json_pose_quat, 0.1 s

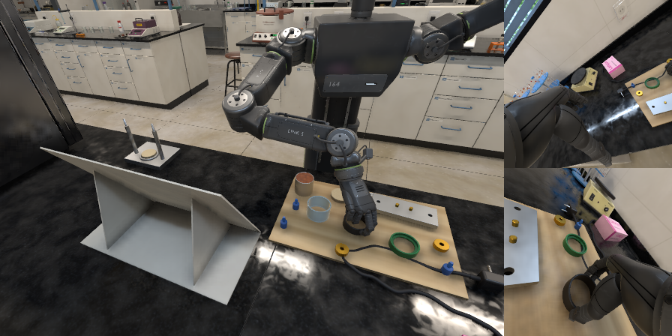R 546 -40 929, 0 0 -100, 92 40 0, 54, tips 13 3 105, 20 69 105, 5 70 105, -8 34 52, -18 33 46. L 443 292 1238, 0 0 -100, -100 0 0, 81, tips 13 10 103, 18 -89 104, 3 -90 105, -11 -90 102, -24 -88 86. Base. Camera 993 -233 1424, -79 -11 -60, -11 99 -5
{"right": {"position": [0.546, -0.040, 0.929], "rotation": [0.001, -0.550, -0.835, -0.002], "gripper": 0.054, "thumb": [0.013, 0.003, 0.105], "index": [0.020, 0.069, 0.105], "middle": [0.005, 0.070, 0.105], "ring": [-0.008, 0.034, 0.052], "little": [-0.018, 0.033, 0.046]}, "left": {"position": [0.443, 0.292, 1.238], "rotation": [0.001, 0.707, -0.707, 0.000], "gripper": 0.081, "thumb": [0.013, 0.010, 0.103], "index": [0.018, -0.089, 0.104], "middle": [0.003, -0.090, 0.105], "ring": [-0.011, -0.090, 0.102], "little": [-0.024, -0.088, 0.086]}, "base": [0.000, 0.000, 0.000]}

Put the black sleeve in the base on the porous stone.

{"right": {"position": [0.546, -0.040, 0.930], "gripper": 0.040, "thumb": [0.013, 0.022, 0.104], "index": [0.019, 0.060, 0.105], "middle": [0.005, 0.061, 0.104], "ring": [-0.008, 0.034, 0.050], "little": [-0.018, 0.033, 0.045]}}
